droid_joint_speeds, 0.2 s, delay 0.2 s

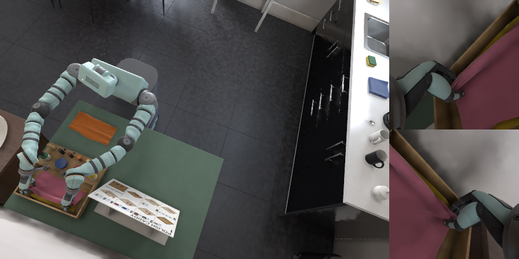R joints 115 34 -60 42 81 -79 56, 834 -118 844, 7 0 -100, 100 0 7, 21, tips 13 22 105, 18 56 106, 4 56 105. L joints 117 31 -62 38 81 -78 57, 834 93 846, 7 0 -100, -100 0 -7, 22, tips 13 -22 104, 18 -57 105, 4 -56 105. Torso joints 48. Base. Camera 863 518 2214, -45 2 -89, -32 93 19

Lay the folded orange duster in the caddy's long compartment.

[0.03, 0.01, 0.01, 0.02, 0.02, -0.05, 0.01, 0.74, 0.000, 0.000, 0.000, 0.000, 0.000, 0.000, 0.000, 0.000, 0.000, 0.01, 0.03, 0.01, 0.05, 0.02, -0.05, 0.03, 0.75, 0.000, 0.000, 0.000, 0.000, 0.000, 0.000, 0.000, 0.000, 0.000, 0.000, 0.000, 0.000, 0.00]
